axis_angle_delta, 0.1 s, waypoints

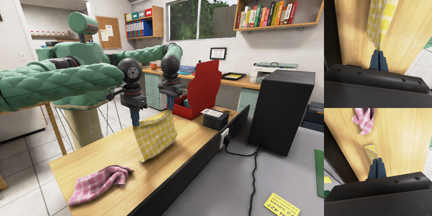R 693 -389 178, 0 0 -100, -93 36 0, 2. L 773 -188 176, 1 0 -100, -93 36 0, 2. Base. Camera 1003 -838 468, -36 85 -39, 92 38 -2

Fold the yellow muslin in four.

right position: -3.6 1.4 -2.9; rotation: 0.49 0.87 0.08 0.2; gripper: 0.3
left position: -3.6 1.4 -2.7; rotation: 0.22 0.94 -0.26 0.3; gripper: 0.3
base: 0.0 0.0 0.0
